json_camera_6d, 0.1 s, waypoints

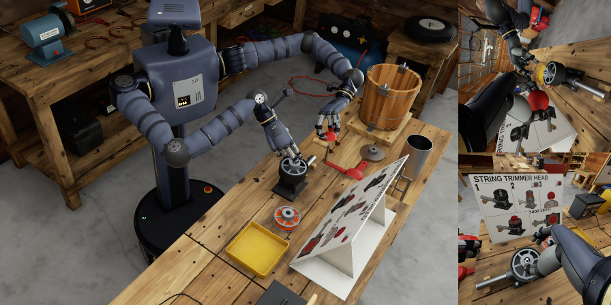R 221 -3 1392, 47 56 69, 26 66 -71, 54, tips 15 12 124, 24 81 125, 6 81 125, -10 40 66, -21 39 60. L 356 -63 1449, 5 99 13, 88 -10 46, 44, tips 15 -16 124, 24 -75 125, 6 -75 125, -10 -43 56, -22 -42 51. Base. Camera 1971, 3 -74 -67
{"right": {"position": [0.221, -0.003, 1.392], "rotation": [0.844, -0.511, -0.164, 0.259, 0.655, -0.710], "gripper": 0.054, "thumb": [0.015, 0.012, 0.124], "index": [0.024, 0.081, 0.125], "middle": [0.006, 0.081, 0.125], "ring": [-0.010, 0.040, 0.066], "little": [-0.021, 0.039, 0.060]}, "left": {"position": [0.356, -0.063, 1.449], "rotation": [-0.473, -0.096, 0.876, 0.880, -0.103, 0.463], "gripper": 0.044, "thumb": [0.015, -0.016, 0.124], "index": [0.024, -0.075, 0.125], "middle": [0.006, -0.075, 0.125], "ring": [-0.010, -0.043, 0.056], "little": [-0.022, -0.042, 0.051]}, "base": [0.000, 0.000, 0.000]}

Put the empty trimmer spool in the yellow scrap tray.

{"right": {"position": [0.229, -0.001, 1.400], "rotation": [0.847, -0.509, -0.155, 0.266, 0.658, -0.705], "gripper": 0.054, "thumb": [0.015, 0.012, 0.124], "index": [0.024, 0.081, 0.125], "middle": [0.006, 0.080, 0.125], "ring": [-0.010, 0.041, 0.066], "little": [-0.021, 0.039, 0.060]}, "left": {"position": [0.354, -0.063, 1.448], "rotation": [-0.471, -0.096, 0.877, 0.881, -0.104, 0.462], "gripper": 0.029, "thumb": [0.017, -0.043, 0.118], "index": [0.022, -0.061, 0.122], "middle": [0.006, -0.062, 0.121], "ring": [-0.010, -0.043, 0.056], "little": [-0.021, -0.041, 0.051]}, "base": [0.000, 0.000, 0.000]}
